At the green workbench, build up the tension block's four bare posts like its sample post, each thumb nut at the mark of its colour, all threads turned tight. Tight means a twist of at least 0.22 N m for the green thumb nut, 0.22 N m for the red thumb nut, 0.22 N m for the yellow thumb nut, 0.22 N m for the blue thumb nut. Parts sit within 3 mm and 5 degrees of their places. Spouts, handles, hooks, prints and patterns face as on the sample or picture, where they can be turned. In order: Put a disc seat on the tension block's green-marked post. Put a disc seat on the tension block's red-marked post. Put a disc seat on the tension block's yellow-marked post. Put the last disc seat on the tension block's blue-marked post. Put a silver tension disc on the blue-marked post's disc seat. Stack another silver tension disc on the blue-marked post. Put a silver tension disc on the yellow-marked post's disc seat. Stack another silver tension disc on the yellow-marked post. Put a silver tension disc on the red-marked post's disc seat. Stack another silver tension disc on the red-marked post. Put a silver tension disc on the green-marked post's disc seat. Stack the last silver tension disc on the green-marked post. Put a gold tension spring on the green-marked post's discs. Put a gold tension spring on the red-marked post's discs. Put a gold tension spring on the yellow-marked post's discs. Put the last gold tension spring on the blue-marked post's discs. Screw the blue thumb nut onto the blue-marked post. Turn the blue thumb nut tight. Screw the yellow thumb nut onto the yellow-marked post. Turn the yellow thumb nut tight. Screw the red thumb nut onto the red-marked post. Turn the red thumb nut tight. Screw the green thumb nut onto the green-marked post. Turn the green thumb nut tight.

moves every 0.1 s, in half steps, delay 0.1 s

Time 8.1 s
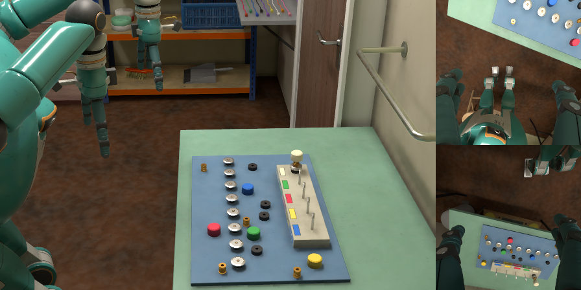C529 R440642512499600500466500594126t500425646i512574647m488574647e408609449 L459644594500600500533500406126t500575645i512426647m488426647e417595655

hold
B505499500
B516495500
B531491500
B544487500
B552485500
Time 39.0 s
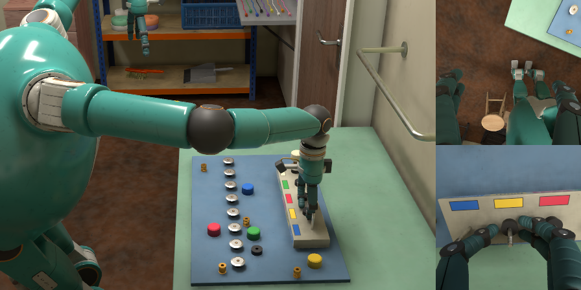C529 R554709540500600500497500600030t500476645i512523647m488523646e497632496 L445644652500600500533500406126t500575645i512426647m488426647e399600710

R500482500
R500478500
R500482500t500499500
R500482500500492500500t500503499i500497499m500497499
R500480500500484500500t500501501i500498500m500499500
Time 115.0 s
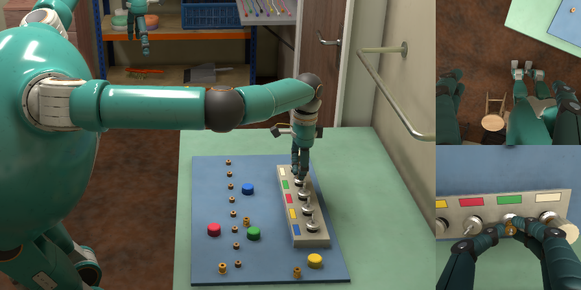C529 R553704572500600499497501600008t500488646i512513646m488513647e502632520 L445644652500600500533500406126t500575645i512426647m488426647e399599710

Rt500496500i500505500m500505500
Rt500494500i500505500m500505500
Ri500503500m500503500
hold
R500496500
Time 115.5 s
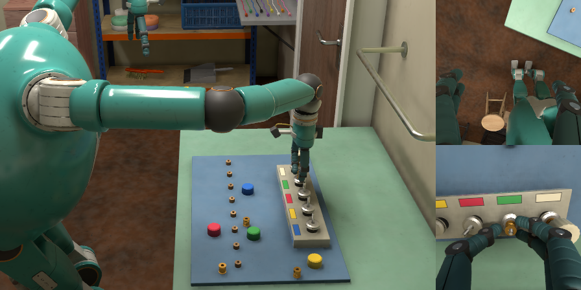C529 R553704572500600499497501600020t500481646i512518646m488518647e502632520 L445644652500600500533500406126t500575645i512426647m488426647e399599710

R500488500
R498478499502498501500
R493466495502490501500
R487462489500484500500
R476466474500476500500
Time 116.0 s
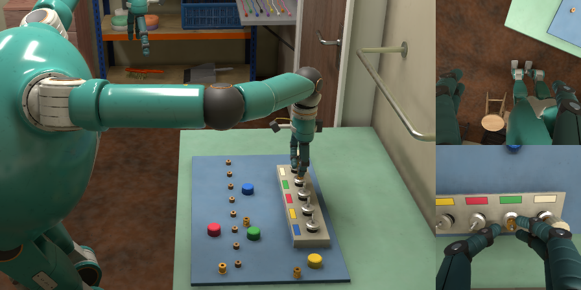C529 R552698571500600500492500600021t500481646i512518646m488518647e502630518 L445644652500600500533500406126t500575645i512426647m488426647e399599710

R461480462500468500500
R450494451500466500500
R443506447500466500500
R444514445500468500500
R446520446499468502500
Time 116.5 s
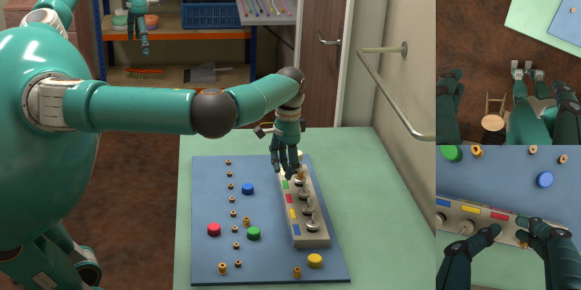C529 R539695560501600500463500593021t500481646i512518646m488518647e498626501 L445644652500600500533500406126t500575645i512426647m488426647e399599710

R445524447499466502500e471490440
R445528447499466502500
R446530450500468500500
R448534451500466500500
R455532455499466502500
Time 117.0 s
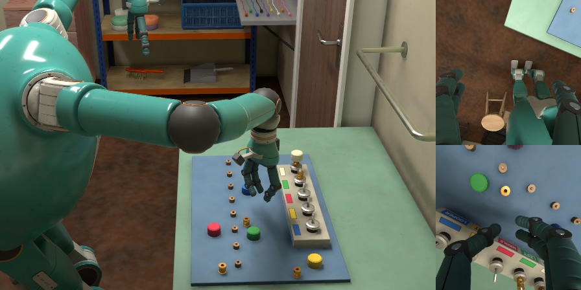C529 R524702545501600500436500577021t500481646i512518646m488518647e490624484 L445644652500600500533500406126t500575645i512426647m488426647e399599710

R465530463499470502500
R475526476500476500500
R486518486500482500500
R493508495
R500502500
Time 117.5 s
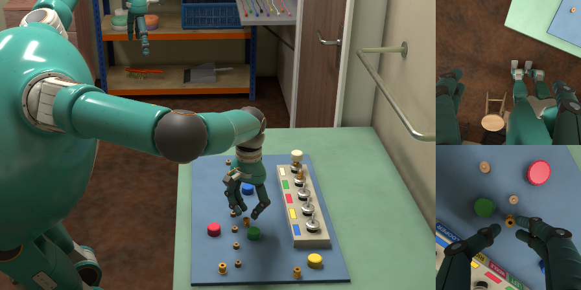C529 R517709538500600500420500560021t500481646i512518646m488518647e485625476 L445644652500600500533500406126t500575645i512426647m488426647e399599710

hold
hold
R500508500
R500518500
R500522500
R500520500t500503500i500497500m500497500
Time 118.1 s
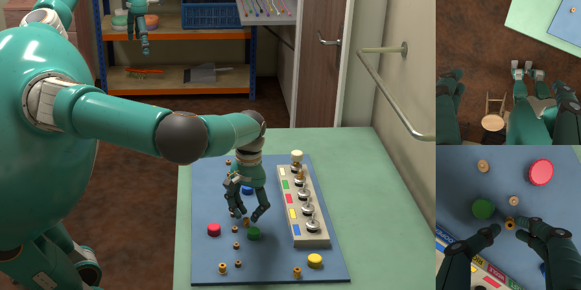C529 R517712538500600500420500560021t500481646i512518646m488518647e485626476 L445644652500600500533500406126t500575645i512426647m488426647e399599710

R500518500t500504499i500498500
R500514500t500503500i500498500
Rt500503499i500498500m500498499
Rt500500501i500499500m500499500
Rt500504500i500497500m500496500
Rt500504500i500496500
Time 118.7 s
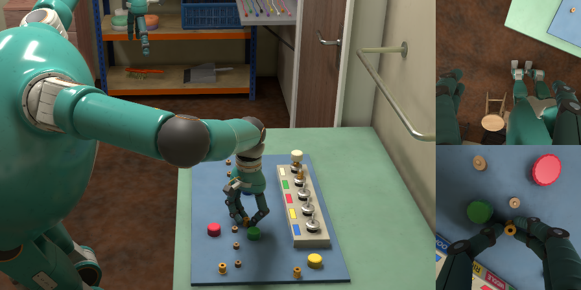C529 R517715538500600500420500561014t500485645i512515646m488515646e486628477 L445644652500600500533500406126t500575645i512426647m488426647e399599710

Rt500506500i500496500m500495500
Rt500503500i500496500m500495500
Rt500502499i500499499m500499499
Rt500504497i500497498m500497498
Rt500508496i500495498m500495497
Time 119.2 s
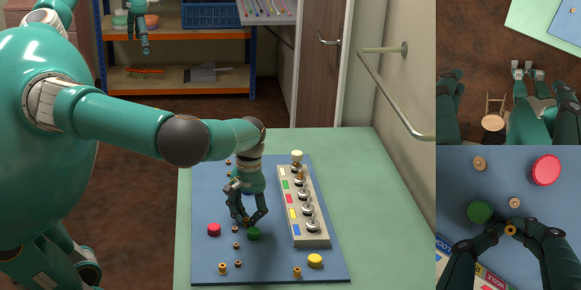C529 R517715538500600500420500561007t500487646i512512647m488512647e485628477 L445644652500600500533500406126t500575645i512426647m488426647e399599710

Rt500509496i500494498m500494497
Rt500508497m500494498
R500490500
R502482501
R509478505500506500500
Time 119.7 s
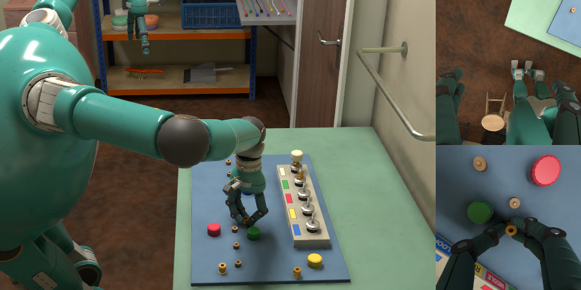C529 R517714538500600500420500561006t500489645i512512646m488512646e485627477 L445644652500600500533500406126t500575645i512426647m488426647e399599710

R517478511500514500500
R529474515500524500500
R538472518500532500500
R543472522500534500500e519490529
R549470524500532500500e520492531
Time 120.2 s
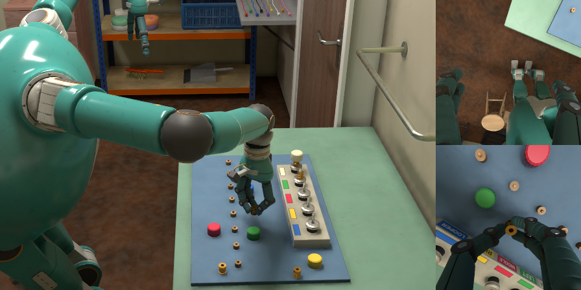C529 R523708541500600500432500573006t500489645i512512646m488512646e487626480 L445644652500600500533500406126t500575645i512426647m488426647e399599710

R550470525500532500500
R550472527500534500500
R550474525500534500500
R550474525500534500500
R552474526501534498500
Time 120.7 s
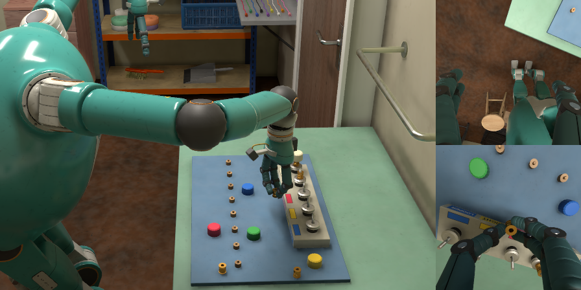C529 R536700548499600500458500591005t500489645i512512646m488512646e493626490 L445644652500600500533500406126t500575645i512426647m488426647e399599710

R552476526501532498500
R549480524500532500500
R541484522500532500500
R532490518499526497500
R524500511499518497500
